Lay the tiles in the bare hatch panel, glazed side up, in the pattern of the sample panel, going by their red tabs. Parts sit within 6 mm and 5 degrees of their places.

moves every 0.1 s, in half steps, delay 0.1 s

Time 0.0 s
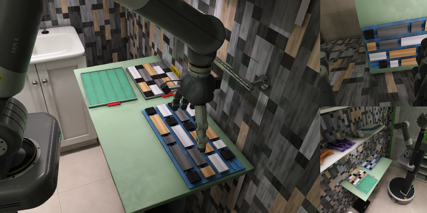C538 R532638411500600500479500598152t500408676i530590678m500590678r470590678e451521381

hold
Ri500503499r500503499
Ri500513494r500513494
Ri500521490r500521490
Ri500528482r500528482
Ri500521485r500521485
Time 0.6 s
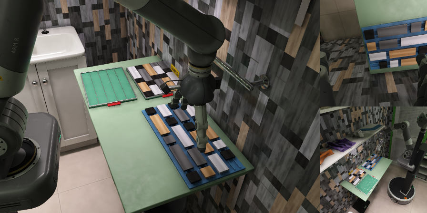C538 R532638411500600500479500598152t500408676i530606671m500590678r470606671e451521381

Ri500512490r500512490
hold
Ri500508494r500508494
Rt500501500i500507494m500499500r500507494
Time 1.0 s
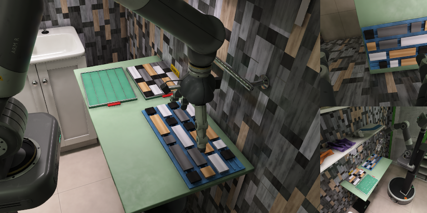C538 R532638411500600500479500598152t500407676i530618663m500590678r470618663e451521381

R498500496500504500500t500509500m500491500
R497502490500512500500t500512500m500488500
R493504482500524500500t500511500m500489500
R489504474500534500500t500509499m500490499
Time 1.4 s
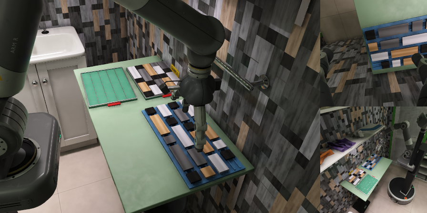C538 R532639410500600500486500599140t500416677i530624657m500580679r470624657e451521381

R486506465500544500500t500508499m500489499
R485506456500554500500t500507500m500489500
R484508451500560500500t500507500m500488500
R483510452500562500500t500507500m500488500
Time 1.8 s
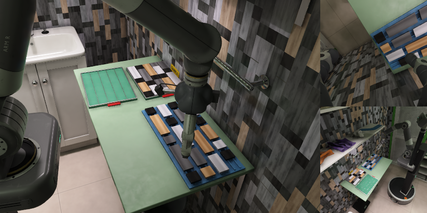C538 R529640402500600500523500597119t500425676i530624657m500568678r470624657e447520380

R483508452500562500500t500507500m500488500
R483508452499562502500t500508500m500488500
R483508452499562502500t500508500m500488500
R483510452500562500500t500509500m500488500
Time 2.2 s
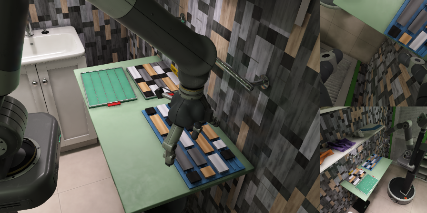C538 R525642391500600500566500575097t500433676i530624657m500553678r470624657e444519378

R482510451498562499500t500509500m500488500
R484508451498562499500t500510500m500488500
R489508452500562500500t500510500m500488500
R496508452500560500500t500510500m500488500
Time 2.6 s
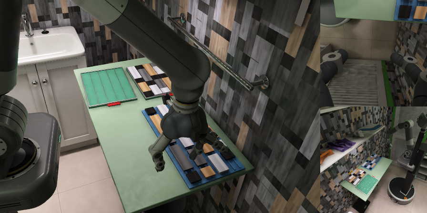C538 R521644380501600500594500535074t500443676i530624657m500540678r470624657e441518376

R502508451499560502500t500510500m500488500
R502508451499562502500t500511500m500489500
R499510452500562500500t500512500m500495500
R497510450500562500500t500512500m500495500
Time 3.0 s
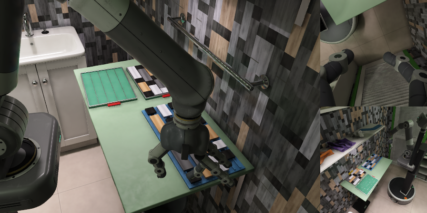C538 R521646369500600500599500488049t500454676i530624657m500526678r470624657e442518375

R496508449500562500500t500513500
R496508449498562499500t500513499m500498500
R492510447498562499500t500513499
R492508447500562500500t500505498i500499501m500491497r500499501
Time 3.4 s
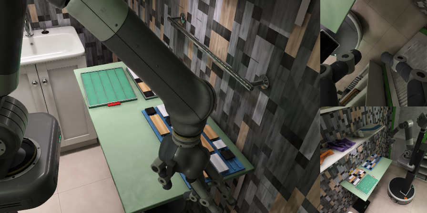C538 R520648358500600500582500443032t500467676i530624657m500523678r470624657e444518374

R491508446500562500500t500504500i500500499m500499500r500500499
R490508447500560500500t500503499i500499500m500495498r500499500
R487508448500560500500t500509498i500497503m500490497r500497503
R485510446497562500500t500501500i500503497m500501500r500503497
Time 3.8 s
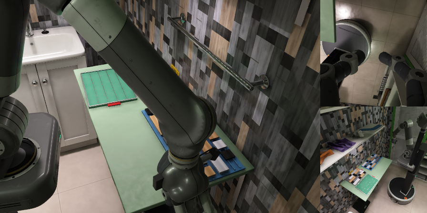C538 R518650346500600501546501411022t500473675i530620661m500519677r470620661e446519372

R484510448497562500500t500501501m500506502
R483508450500562500500
R480508447500562500500t500499501
R480510447500560500500
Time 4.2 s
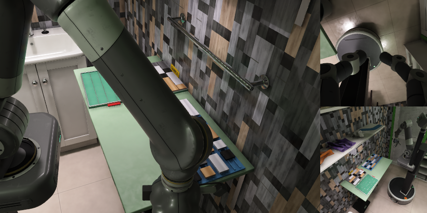C538 R514652334500600500499500400023t500475676i530624657m500522678r470624657e448520371

R478510449498560499500
R477508450497562500500
R475508454499562502500
R475508454500562500500
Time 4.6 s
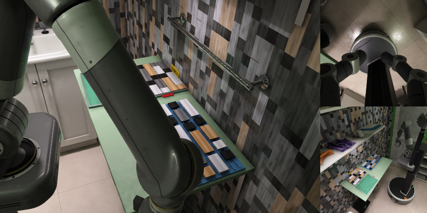C538 R509654323500600500452500412024t500475676i530625657m500523678r470625657e450521370

R473508452500562500500
R472508454500562500500
R472510457497562500500
R471510458497560500500
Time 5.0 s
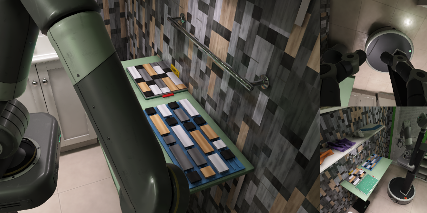C538 R503656312500600501416500445024t500475676i530625657m500523678r470625657e454522368

R470508460500560500500
R470508460500562500500
R474508465500556500500
R476508472500548500500
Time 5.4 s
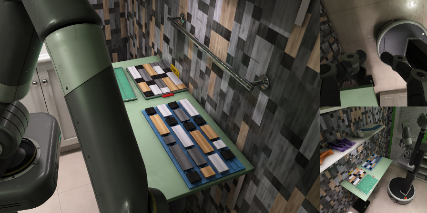C538 R497658304500600501401500489024t500475676i530625657m500523678r470625657e457524367

R481504478499538502500
R486502485499526502500
R493502492500512500500
R497502498500504500500
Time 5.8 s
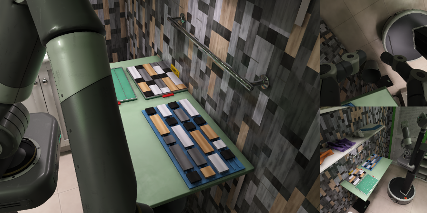C538 R493659299500600500401500515024t500475676i530625657m500523678r470625657e461526367

hold
hold
hold
B500500504
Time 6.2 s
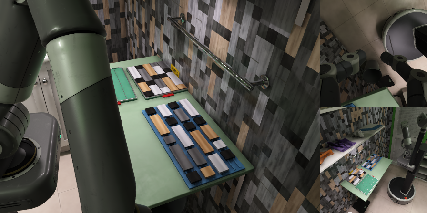C538 R493659299500600500401500516024t500475676i530625657m500523678r470625657e461526367

B500500510
B500500517
B500500523
B500500529
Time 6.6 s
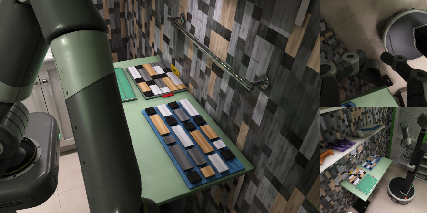C538 R495659303500600500401500512024t500475676i530625657m500523678r470625657e461526369

B500500535
B500500541
B500500547
R501498501 B500500552
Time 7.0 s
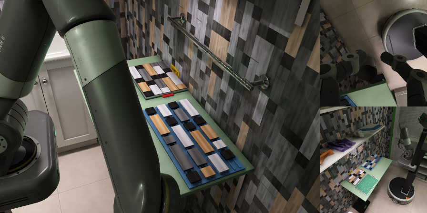C538 R502659314500600500400500501024t500475676i530625657m500523678r470625657e461526375

B500500557
B500500561
B500500565
B500500569
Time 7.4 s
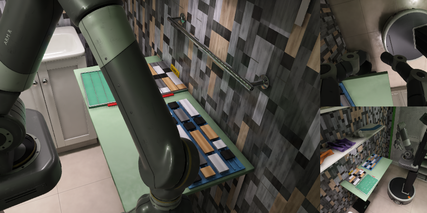C538 R511659334500600500402500483024t500475676i530625657m500523678r470625657e459526386

B500500573
R498500501 B500500576
B500500578
R500500500 B500500580
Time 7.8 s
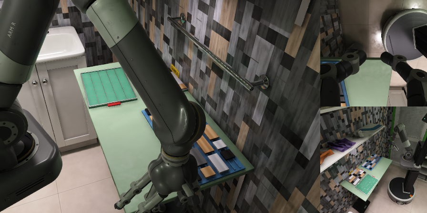C538 R516659360500600500408500461024t500475676i530625657m500523678r470625657e453526399

B500500581
B500500582
B500500583
B500500583
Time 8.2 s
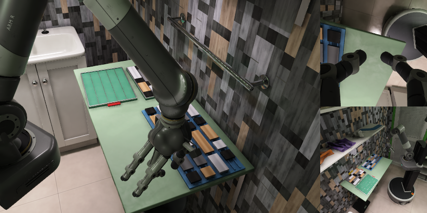C538 R514659390500600500421500439024t500475676i530625657m500523678r470625657e444526411

B500500583
B500500582
B500500580
B500500577
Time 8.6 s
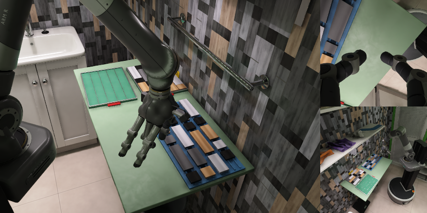C538 R505659418500600500439500421024t500475676i530625657m500523678r470625657e432526421

B500500575
B500500572
B500500568
B500500564
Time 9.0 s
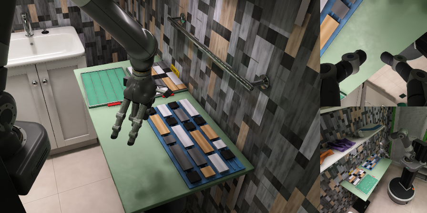C538 R491659441500600500459500409024t500475676i530625657m500523678r470625657e419526428

B500500560
B500500556
B500500550
B500500545
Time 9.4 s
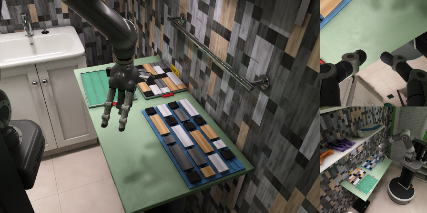C538 R476659457500600500476500403024t500475676i530625657m500523678r470625657e407526430

R501500498 B500500539
B500500534
B500500528
B500500521
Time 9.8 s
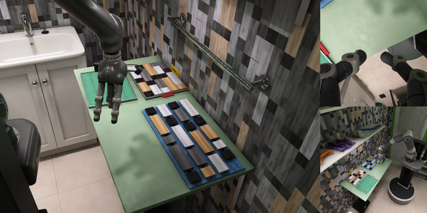C538 R466659465500600500487500401024t500475676i530625657m500523678r470625657e400526431

B500500514
R501500498 B500500508
B502500503
B510500500
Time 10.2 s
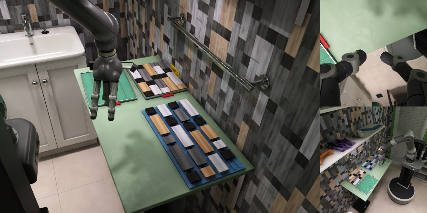C538 R462659467500600500491500400024t500475676i530625657m500523678r470625657e397526431

B523500499
B536500499
B547500499
R500500503 B555500500
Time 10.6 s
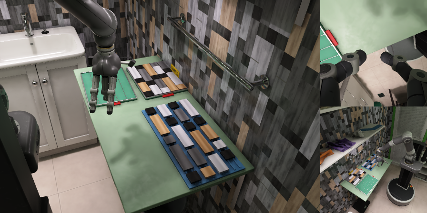C538 R459659478500600500491500400024t500475676i530625657m500523678r470625657e394526439

B559500500
B560500500
B558500499
B554500499
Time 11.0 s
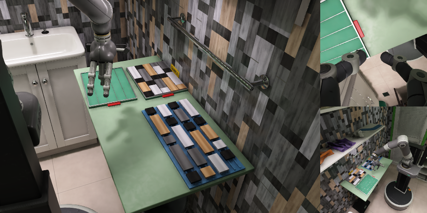C538 R452659504500600500491500400024t500475676i530625657m500523678r470625657e387526464

B546500500
B535500500
B523500500
B510500500
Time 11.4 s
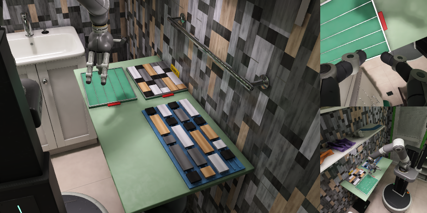C538 R447659522500600499491499400024t500475676i530625657m500523678r470625657e382526484

B502500496
B499500488
B499500478
B500500469
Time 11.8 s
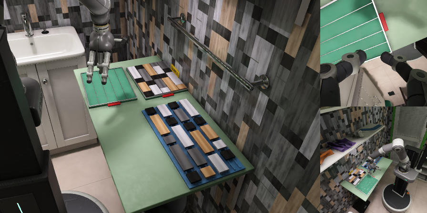C538 R449659521500600500488500401024t500475676i530625657m500523678r470625657e382526487

R501500498 B500500460
B500500452
B500500446
B500500440
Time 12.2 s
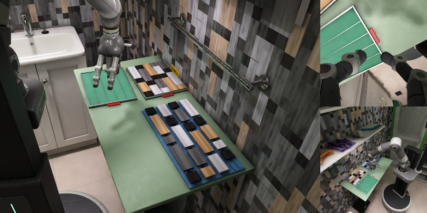C538 R461659512500600500476500403024t500475676i530625657m500523678r470625657e390526486

R500500500 B500500433
B500500428
B500500425
B500500423
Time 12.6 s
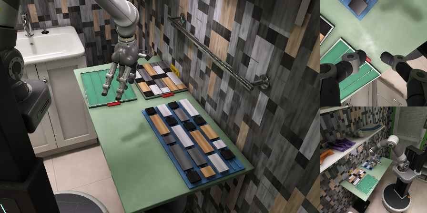C538 R478659493500600500456500410024t500475676i530625657m500523678r470625657e402526484

R500500500 B500500421
B500500421
B500500421
B500500423
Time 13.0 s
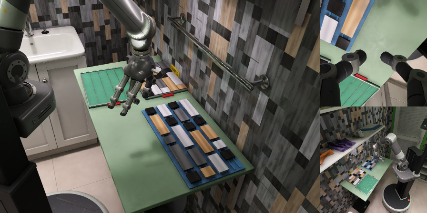C538 R492659468499600500435500424024t500475676i530625657m500523678r470625657e416526477

B500500425
B500500430
B500500435
B500500441
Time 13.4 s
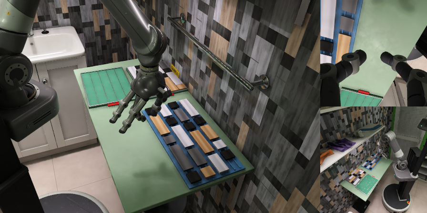C538 R499659443500600500420500440024t500475676i530625657m500523678r470625657e427526469

B500500447
B500500455
B500500463
B500500472
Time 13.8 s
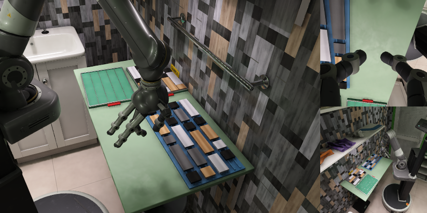C538 R500659425500600500412500453024t500475676i530625657m500523678r470625657e434526461

R501500502 B500500481
B500500490
R499500503
hold
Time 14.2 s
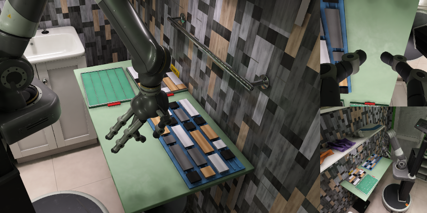C538 R500659419500600500409500458024t500475676i530625657m500523678r470625657e436526458

hold
hold
R512504498
R527508497
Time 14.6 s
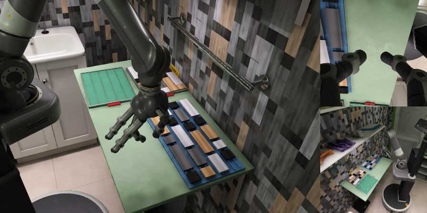C538 R500659419500600500409500458024t500475676i530625657m500523678r470625657e436526458

R545512495
R561516492
R573520490
R583522488
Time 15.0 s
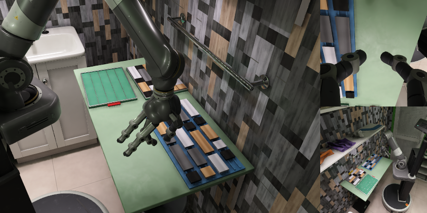C538 R511662418499600500409499458024t500475676i530625657m500523678r470625657e444531459

R587522487
R586524485
R584526486
R583526488
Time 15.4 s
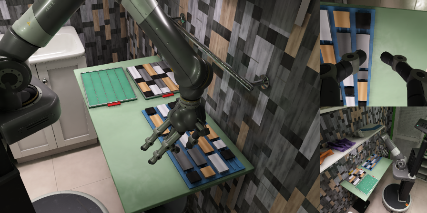C538 R530668415499600500409499458024t500475676i530625657m500523678r470625657e459543459

R575522489
R562516489499498496500
R544508493
R528502497501500497500
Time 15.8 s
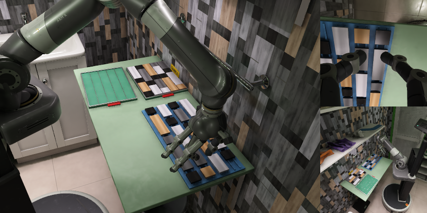C538 R546672413499600500410499457024t500475676i530625657m500523678r470625657e471555456

hold
hold
R501498502
hold
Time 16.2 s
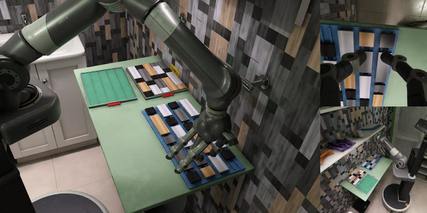C538 R548672412500600500410500457024t500475676i530625657m500523678r470625657e472557455

R501504502
R503526501
R508548504
R513562506498502501500
